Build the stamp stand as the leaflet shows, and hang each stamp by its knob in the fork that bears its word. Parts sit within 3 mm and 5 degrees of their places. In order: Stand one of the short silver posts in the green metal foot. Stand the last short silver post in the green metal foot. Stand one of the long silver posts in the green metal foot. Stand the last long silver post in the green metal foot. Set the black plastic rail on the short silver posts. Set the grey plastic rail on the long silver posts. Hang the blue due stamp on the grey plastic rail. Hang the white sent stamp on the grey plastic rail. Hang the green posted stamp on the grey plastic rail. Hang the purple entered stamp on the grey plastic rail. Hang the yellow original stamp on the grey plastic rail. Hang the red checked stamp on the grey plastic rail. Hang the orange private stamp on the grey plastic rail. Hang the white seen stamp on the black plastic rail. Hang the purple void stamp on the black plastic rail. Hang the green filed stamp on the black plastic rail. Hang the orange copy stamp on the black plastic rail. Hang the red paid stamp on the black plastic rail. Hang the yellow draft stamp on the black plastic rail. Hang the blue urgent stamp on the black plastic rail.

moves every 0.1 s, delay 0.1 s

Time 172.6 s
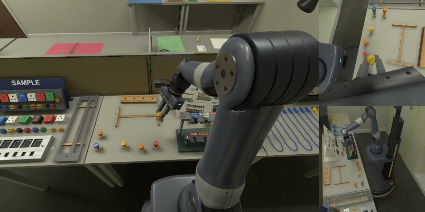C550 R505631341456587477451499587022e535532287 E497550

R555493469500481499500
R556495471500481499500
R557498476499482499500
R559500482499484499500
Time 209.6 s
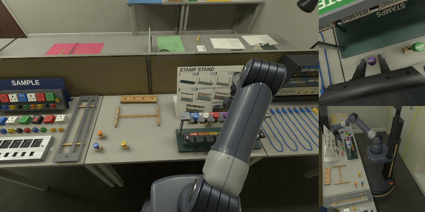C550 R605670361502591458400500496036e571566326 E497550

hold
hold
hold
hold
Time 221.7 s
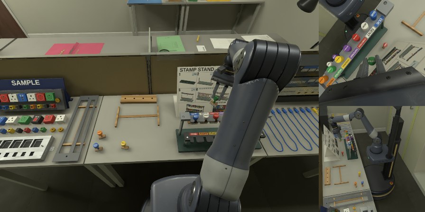C550 R571628365476591467419500559022e556547312 E497550

R499469480500535500500
R501473474500535500500
R502477467500535501500
R503482459500534500500
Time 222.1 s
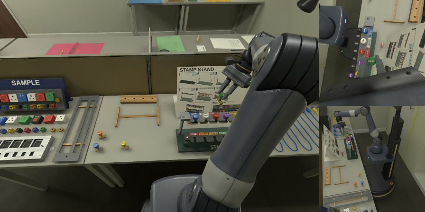C550 R571615356462591484461500592022e556537296 E497550

R504488452500534500500
R505496450500534500500
R506503451499534500500
R506513457499533500500
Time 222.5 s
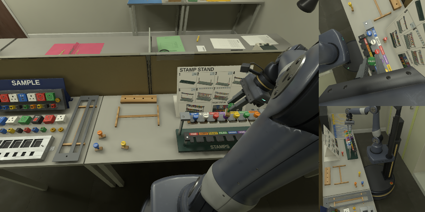C550 R573612335459591507514499599022e548529273 E497550

R507523464499534500500
R507532472499534500500
R507539479500534499500
R508546486500534499500
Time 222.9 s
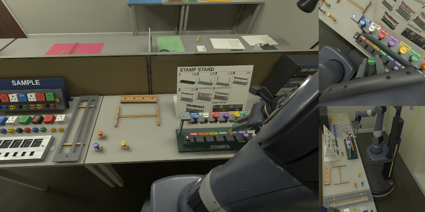C550 R576623320467591526562500579022e539527260 E497550

R508552492499534500500
R508551497499530500500
R506546500500525499500
R504531503500517499500
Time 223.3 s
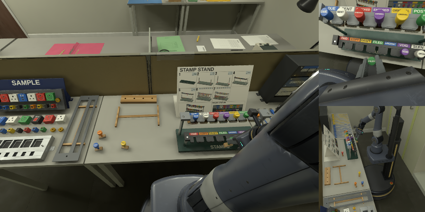C550 R579645317483591538591500541022e543527263 E497550

R502518505500509499500
R501507504500503499500
hold
R500499501
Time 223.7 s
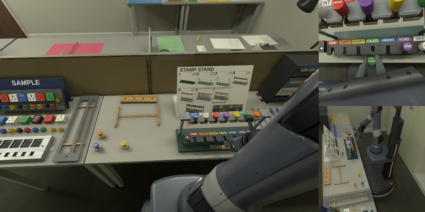C550 R580652319489591540596499529022e549528268 E497550

hold
hold
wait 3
R500501508
R500502516
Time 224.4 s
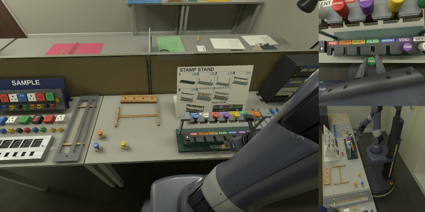C550 R580652319489591540596499530022e549528268 E497550

R499502520
R499501519
R500503513
R500505506
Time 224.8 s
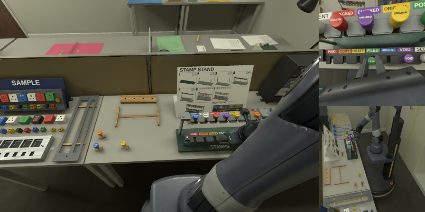C550 R580653327489591540595499530022e551529272 E497550

R500504501
hold
hold
hold
R500500500500500500510
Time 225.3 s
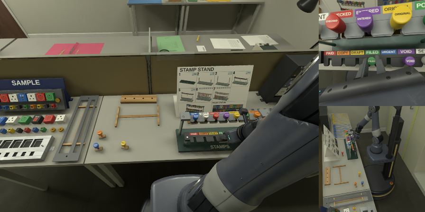C550 R580654328489591540596499530022e553530274 E497550

R500500500500500500509
hold
hold
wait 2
R498490499
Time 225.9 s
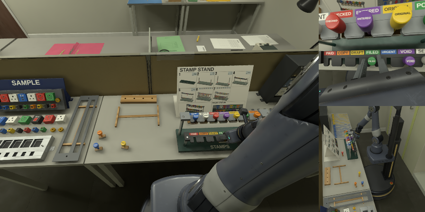C550 R580655328489591540596499530031e553530274 E497550

R495481497499498500505
R485477493498492499500
R473477490497485499500
R457478488496477498500
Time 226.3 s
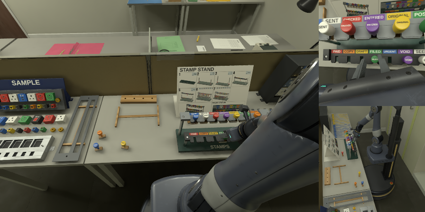C550 R577648327487591538594499534036e546528268 E497550

R447482489495471497500
R442486491495468497500
R440491494495466496500
R440496496496465495500
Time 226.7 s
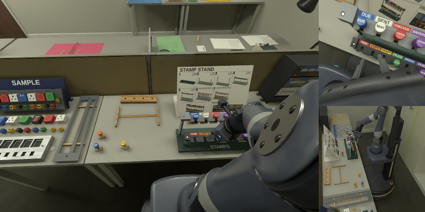C550 R555640323479595524573499569036e535527255 E497550

R440499498496465495500
R441501500497466495500
R441503502498466495500
R441505504499465495500
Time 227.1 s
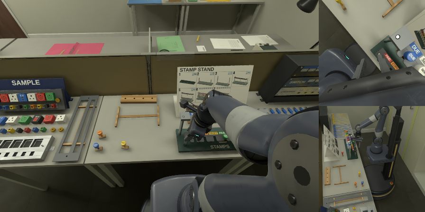C550 R529639322480598507528499596036e537527252 E497550

R441506505500465495500
R441507506501466495500
R442508506502466495500
R442509507502466495500
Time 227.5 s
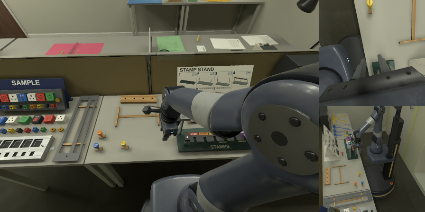C550 R503641324488599498476499597036e535527266 E497550

R442509508503466495500
R441510510504466495500
R442511510504466496500
R442512511505467497500
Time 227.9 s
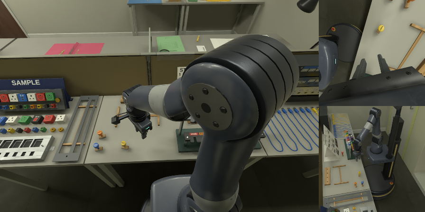C550 R478645328499600499431500573036e520531279 E497550

R441513512505467498500
R442514514505467499500
R442515515506468499500
R444516516506470500500
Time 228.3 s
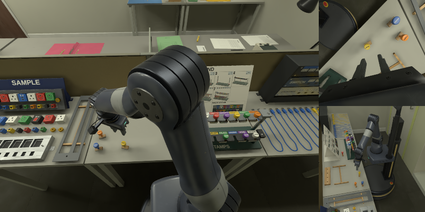C550 R452650333503600507405500530036e502539287 E497550

R446518517506471501500
R455517516505476501500
R464516514504482501500
R479515509502489501500
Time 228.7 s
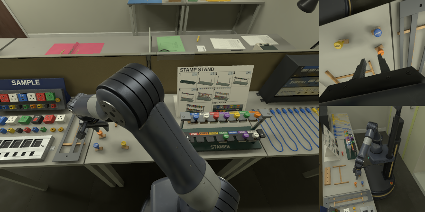C550 R429658340499599516401501489036e487550292 E497550

R491513505501495501500
R498507502
R500502500
hold
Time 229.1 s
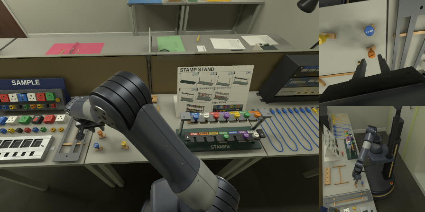C550 R423663343497598518402501478036e483555295 E497550

hold
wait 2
R502499500
hold
hold
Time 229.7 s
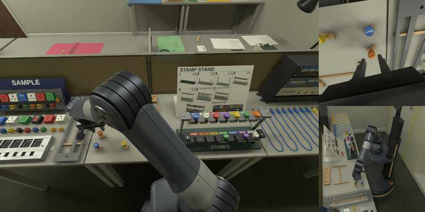C550 R423663343496598518402500479036e483555295 E497550

hold
R501502499495497499500
R501506498491495498500
R501509498489494497500
R501510498490495497500
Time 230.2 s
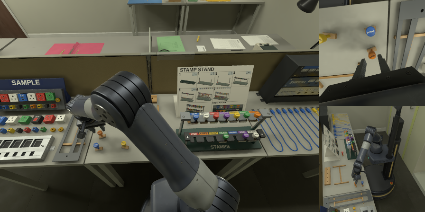C550 R423665342498600509403500474036e481558298 E497550

R501512499494497499500
R501512499498499500500
R501507499
R501502499500500500500
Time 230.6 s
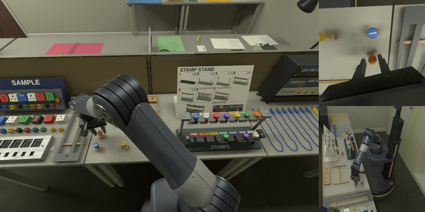C550 R424670342500600501405500470036e480562301 E497550

hold
R501499500500500500464
hold
hold
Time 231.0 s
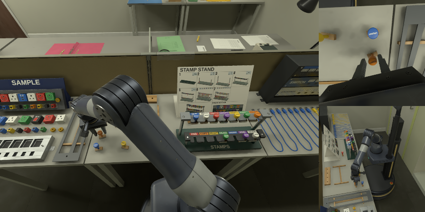C550 R424670342500600501405500470031e480562301 E497550

hold
hold
hold
hold
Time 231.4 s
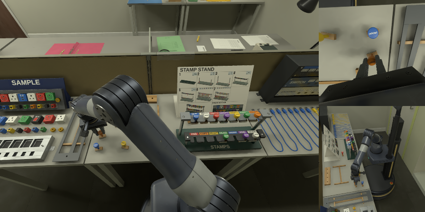C550 R424670342500600501405500470022e480562301 E497550

hold
R505490499
R513481499500501500500
R527476499500502500500
R541474499500503500500
R549474497500504500500
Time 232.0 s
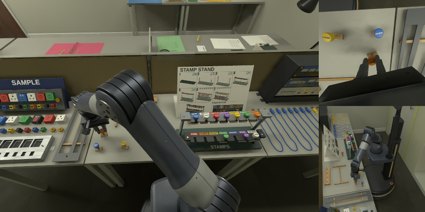C550 R430664342500600501404500471022e485556299 E497550

R553475495500504500500
R554478492500504499500
R554480490500504499500
R555484489500504500500
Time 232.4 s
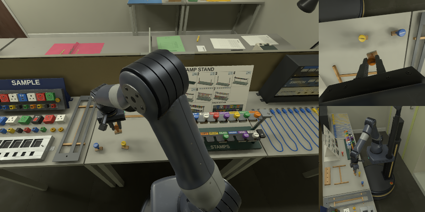C550 R455652339500600501402500478022e505539291 E497550

R556487487499504500500
R555490484499504499500
R556492482500504499500
R555496481500504499500
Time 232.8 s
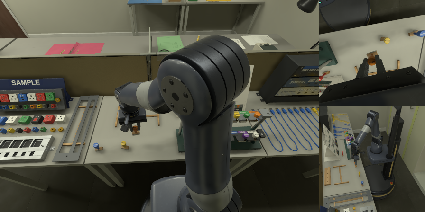C550 R476647334499600501401500483022e517533284 E497550

R554499480500504499500
R555502478500504499500
R554503477500503500500
R555504478500503500500
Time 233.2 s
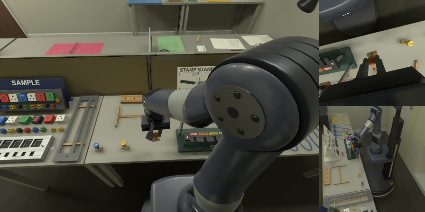C550 R500647325500600501401500489022e530528272 E497550

R556505480500504499500
R556506484500504499500
R557506488500503499500
R558506493500503499500
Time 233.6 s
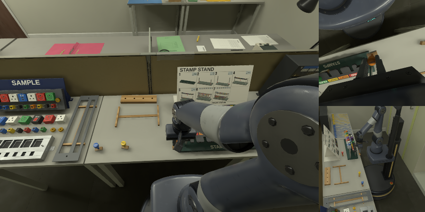C550 R524649316499600501400499495022e537527261 E497550

R558506498
R552506504500502499500
R543505510
R529503512
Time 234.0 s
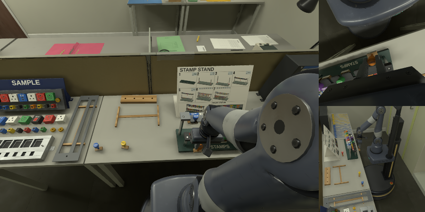C550 R548652314499600501400499499022e538527262 E497550

R515502511
R506501507
R502500503
hold
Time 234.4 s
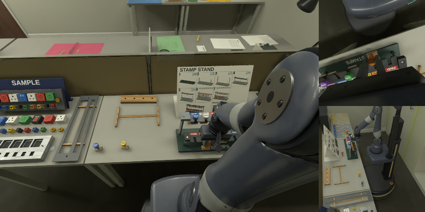C550 R557653318500600501400500499022e540528268 E497550

hold
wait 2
R499500501
hold
hold
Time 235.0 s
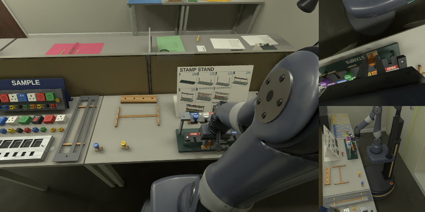C550 R557653318500600501400500499022e540528268 E497550

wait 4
R500501507500501500500
R499502515
R499502519499501500500
R499501519500501500500
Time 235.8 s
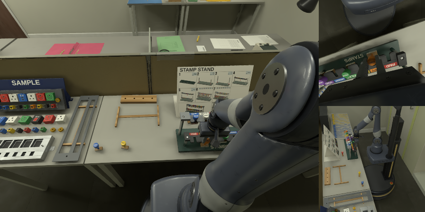C550 R556654322500600501400500500022e541528271 E497550

R499504512
R500506505
hold
hold
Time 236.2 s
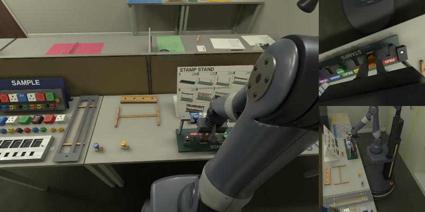C550 R556655327500600501400500501022e542529277 E497550

R500500500
hold
R500500500500500500510
R500500500500500500509
hold
